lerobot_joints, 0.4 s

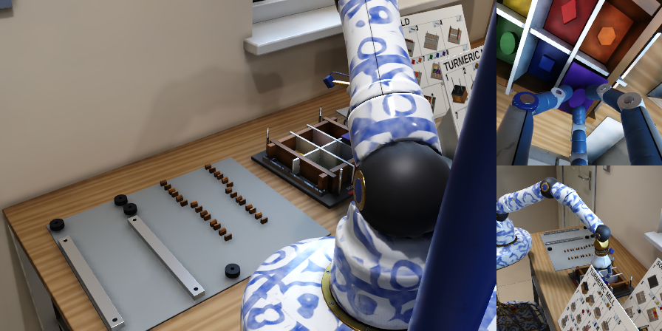R joints 43 58 -24 69 25 59 27, 388 -482 85, 1 2 -100, -13 -99 -2, 20, tips 0 -18 147, 15 8 146, -16 9 146. Torso joints 507. Base. Camera -131 470 662, 57 -62 -54, -73 -68 1
{"j1.pos": 43.1, "j2.pos": 57.7, "j3.pos": -24.0, "j4.pos": 69.0, "j5.pos": 24.8, "j6.pos": 58.8, "j7.pos": 27.3, "grip.pos": 14, "thumb_x.pos": 0.0, "thumb_y.pos": -18.1, "thumb_z.pos": 146.6, "index_x.pos": 15.0, "index_y.pos": 8.4, "index_z.pos": 146.1, "middle_x.pos": -16.1, "middle_y.pos": 8.7, "middle_z.pos": 145.6, "t1.pos": 506.9, "forward.pos": 0.0, "left.pos": 0.0, "turn_left.pos": 0.0}

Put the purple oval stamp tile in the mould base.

{"j1.pos": 44.5, "j2.pos": 58.5, "j3.pos": -23.2, "j4.pos": 67.5, "j5.pos": 25.6, "j6.pos": 60.3, "j7.pos": 26.9, "grip.pos": 3, "thumb_x.pos": 0.0, "thumb_y.pos": -10.9, "thumb_z.pos": 143.6, "index_x.pos": 9.7, "index_y.pos": 2.7, "index_z.pos": 143.1, "middle_x.pos": -11.1, "middle_y.pos": 4.7, "middle_z.pos": 142.9, "t1.pos": 506.9, "forward.pos": 0.0, "left.pos": 0.0, "turn_left.pos": 0.0}
